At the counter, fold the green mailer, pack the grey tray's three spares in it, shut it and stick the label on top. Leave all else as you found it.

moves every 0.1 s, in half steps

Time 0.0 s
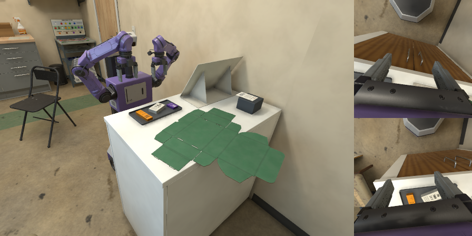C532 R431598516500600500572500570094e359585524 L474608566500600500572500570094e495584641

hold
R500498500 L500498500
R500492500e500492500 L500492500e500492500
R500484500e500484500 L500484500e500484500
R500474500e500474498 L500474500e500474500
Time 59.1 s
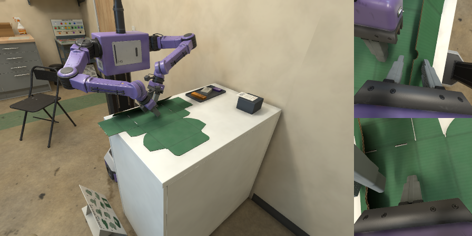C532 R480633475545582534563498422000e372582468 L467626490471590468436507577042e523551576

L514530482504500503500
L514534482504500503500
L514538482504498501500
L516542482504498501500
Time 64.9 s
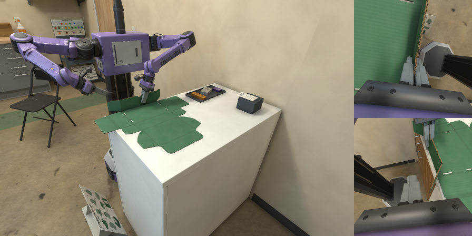C532 R403612493565558549560500420000e300551507 L452630505473594479437500578007e521547574

hold
hold
hold
hold
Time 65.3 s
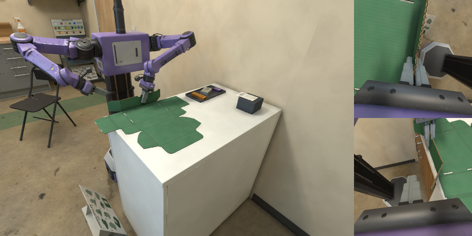C532 R403612493565558549561500420000e300551507 L452630505473594479437500578007e521547574

R500500502 L499498504
R501500504 L497498504
hold
hold
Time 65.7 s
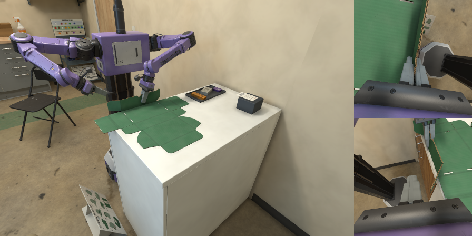C532 R403612494565558549561500420000e300550507 L452630506473594479437500578007e521547574

hold
hold
R506542501
R512578498
R524588479
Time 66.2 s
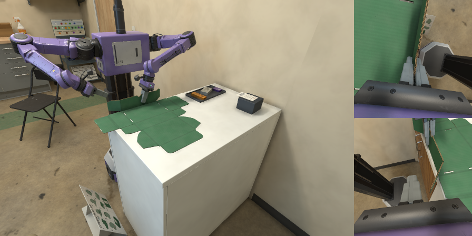C532 R404617494565558549561500420000e301552504 L452629506473594478437500578007e521547574

R532568452
R539538427
R544516414
R549504411
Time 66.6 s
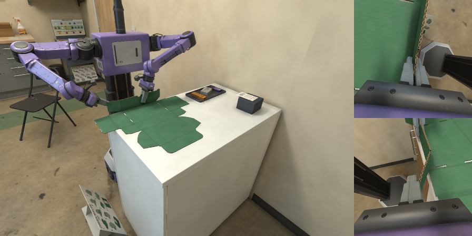C532 R409626486564558550561500421000e307560494 L452629506474594478437500578007e521547574

R558500418
R572500434
R587500455
R594500482
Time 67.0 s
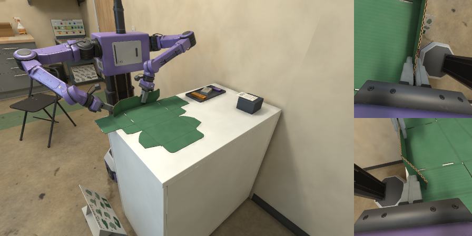C532 R420626473564558550561501421000e316567484 L452630506474594478437500578007e521547574

R596498510
R586498540e539528473
R570498562
R546498573
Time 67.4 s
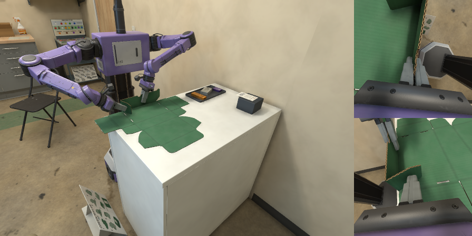C532 R435626477564559550561501421000e324572479 L452629506473594478437500578007e521547574

R525498571
R509498555
R501500536
R499500520
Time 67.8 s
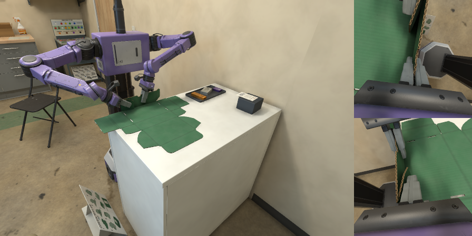C532 R438626487565559549560500420000e323572479 L452629506473594478437500578007e521547574

R498500512
hold
hold
R499500490
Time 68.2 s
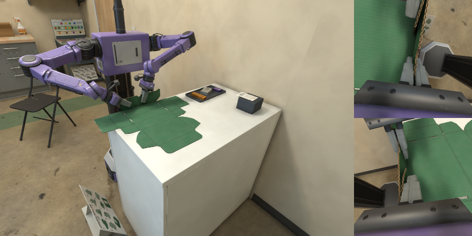C532 R437626488565558549560500420000e323572479 L452630506473594479438500578007e521547574

R498496472
R495480446
R489456431
R481422426
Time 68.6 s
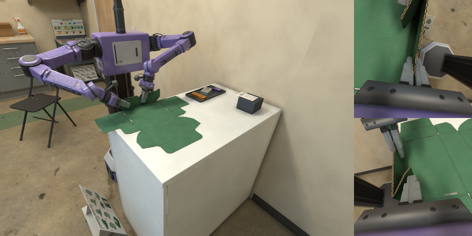C532 R437623481564558549561500420000e323571479 L452629506473594479438500578007e521547574

R476400424504502501500
R486414403524512511500
R502446375549524524500
R517476351569532534500
